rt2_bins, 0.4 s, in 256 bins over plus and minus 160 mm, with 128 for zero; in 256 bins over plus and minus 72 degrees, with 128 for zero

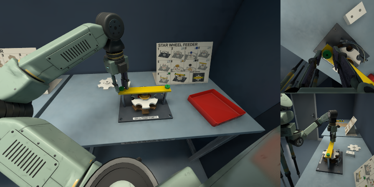R 596 -103 165, 0 0 -100, 34 -94 0, 34. Base. Head -25 43. Camera 231 -35 461, 66 -31 -69, -43 -90 0

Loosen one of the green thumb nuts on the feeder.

0 128 128 128 128 128 45 183 128 128 128 128 128
